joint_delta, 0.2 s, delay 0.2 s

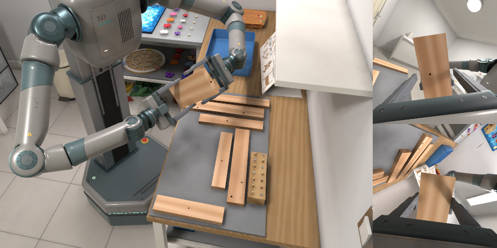R joints 42 44 -74 123 137 -17 -40, 423 61 1029, 0 100 0, -71 0 71, 100. L joints 36 60 -59 118 -25 38 -51, 455 91 1060, -1 -100 0, -71 1 71, 118. Torso joints 767. Base. Camera 1085 -628 1818, -49 51 -71, 73 68 -1

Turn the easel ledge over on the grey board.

R499500501501500500499490 L518482480511478470519500 T499 B500500500
